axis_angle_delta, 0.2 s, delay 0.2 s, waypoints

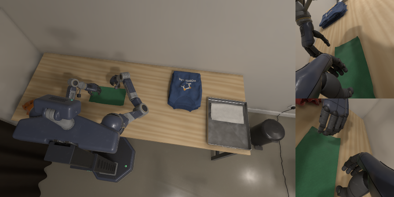R 546 -57 98, 0 0 -100, 31 95 0, 40, tips 15 19 124, 21 74 125, 4 74 125, -12 75 122, -28 77 109. L 440 102 99, 0 1 -100, -30 95 1, 40, tips 15 -19 125, 21 -74 125, 4 -74 126, -13 -75 122, -27 -77 109. Base. Camera -171 -457 1460, 42 7 -91, 13 -99 -1

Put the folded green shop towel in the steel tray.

right position: -0.5 6.3 -3.4; rotation: 0.02 0.01 1.00 14.5; gripper: 4.0; thumb: 0.0 0.0 0.0; index: 0.0 0.0 0.0; middle: 0.0 0.0 0.0; ring: 0.0 0.0 0.0; little: 0.0 0.0 0.0
left position: -2.1 -6.2 -3.4; rotation: -0.03 0.03 -1.00 14.9; gripper: 4.0; thumb: 0.0 0.0 0.0; index: 0.0 0.0 0.0; middle: 0.0 0.0 0.0; ring: 0.0 0.0 0.0; little: 0.0 0.1 0.0
